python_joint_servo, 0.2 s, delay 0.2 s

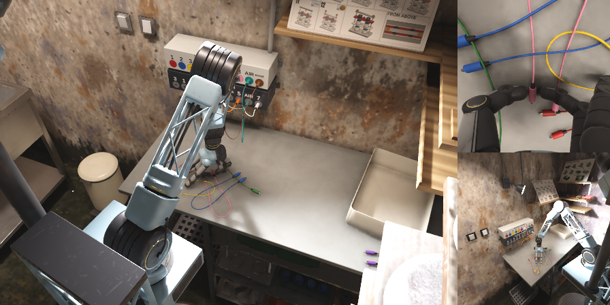R joints 3 47 21 116 -35 24 -97, 615 149 3, -2 3 -100, -78 63 3, 21, tips 0 -23 157, 30 122 159, 0 21 160, -30 124 157. Torso joints 594. Base. Camera -249 -486 1239, 59 37 -72, 52 -85 -2
arm.servo_j([0.053, 0.820, 0.368, 2.017, -0.610, 0.423, -1.687])
arm.gripper.move(0.021)
arm.move_thumb(0.000, -0.023, 0.157)
arm.move_index(0.030, 0.122, 0.159)
arm.move_middle(0.000, 0.021, 0.160)
arm.move_ring(-0.030, 0.124, 0.157)
torso.move(0.594)
base.move(0.000, 0.000, 0.000)

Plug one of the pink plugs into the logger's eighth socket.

arm.servo_j([0.047, 0.822, 0.363, 2.017, -0.613, 0.419, -1.682])
arm.gripper.move(0.009)
arm.move_thumb(0.000, -0.018, 0.158)
arm.move_index(0.030, 0.125, 0.157)
arm.move_middle(0.000, 0.013, 0.160)
